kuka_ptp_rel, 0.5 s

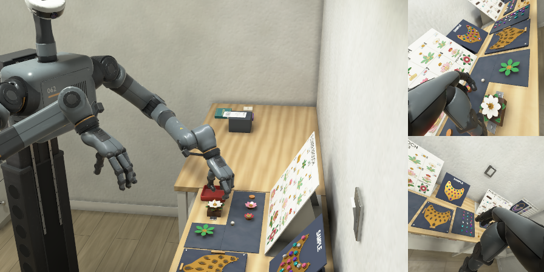R joints 31 67 -17 131 54 -90 52, 539 -239 356, 0 0 -100, 100 0 0, 96, tips 17 -13 122, 29 106 123, 6 107 125, -18 107 121. L joints 9 48 -29 106 33 -53 21, 563 261 69, 0 1 -100, -96 29 1, 32, tips 17 -13 110, 27 -80 111, 6 -43 75, -13 -40 66. Torso joints 738. Base. Camera 1413 -1120 967, -51 77 -38, 84 55 -2

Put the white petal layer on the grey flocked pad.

R: PTP_REL {A1 -0.18, A2 0.09, A3 0.19, A4 0.17, A5 0.04, A6 0.01, A7 0.03}
L: PTP_REL {A1 -1.45, A2 -2.30, A3 -2.42, A4 -3.36, A5 -2.57, A6 4.68, A7 -1.82}
L: GRIP(32.0)
